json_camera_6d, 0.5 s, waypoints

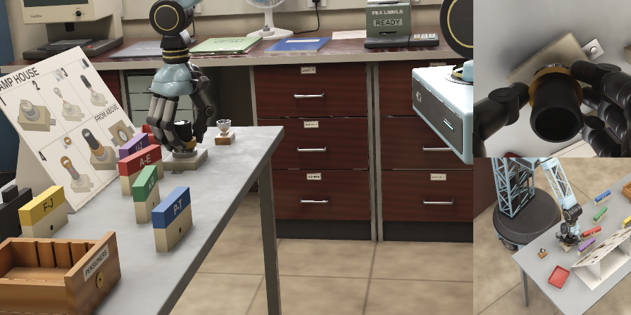R -119 -46 1792, 8 95 30, -79 24 -56, 51, tips 0 -35 175, 30 27 176, 0 40 178, -30 26 177. Camera 1337, -8 -95 -29
{"arm": {"position": [-0.119, -0.046, 1.792], "rotation": [0.602, 0.195, -0.774, -0.795, 0.240, -0.557], "gripper": 0.051, "thumb": [0.000, -0.035, 0.175], "index": [0.030, 0.027, 0.176], "middle": [0.000, 0.040, 0.178], "ring": [-0.030, 0.026, 0.177]}}

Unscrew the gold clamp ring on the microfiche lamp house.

{"arm": {"position": [-0.121, -0.048, 1.794], "rotation": [0.996, -0.088, 0.031, 0.055, 0.292, -0.955], "gripper": 0.037, "thumb": [0.000, -0.019, 0.172], "index": [0.030, 0.025, 0.176], "middle": [0.000, 0.025, 0.176], "ring": [-0.030, 0.024, 0.176]}}
